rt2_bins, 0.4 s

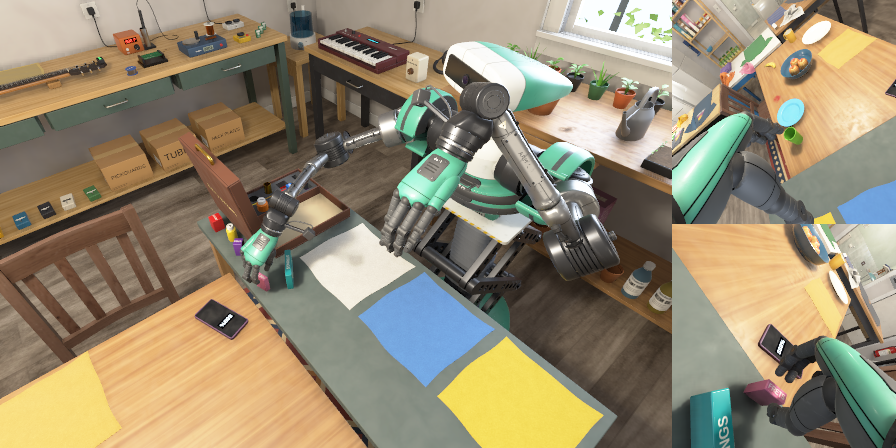R 660 -237 845, 7 -20 -98, 96 29 1, 34, tips 14 23 124, 24 71 125, 6 71 125, -10 40 66, -21 39 60. L 534 173 1244, 0 -1 -100, -100 0 0, 96, tips 15 12 123, 21 -106 124, 4 -106 125, -13 -107 122, -28 -104 102. Base. Camera 930 495 1717, -43 -59 -68, -78 62 -4

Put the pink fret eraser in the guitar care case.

0 128 128 120 128 128 128 165 128 128 128 128 128 128 128 128 128 128 128 128 128 128 128 128 128 128 128 128 128 0 128 128 128 128 128 128 128 128 128 128 128 128 128 128 128 128 128 128
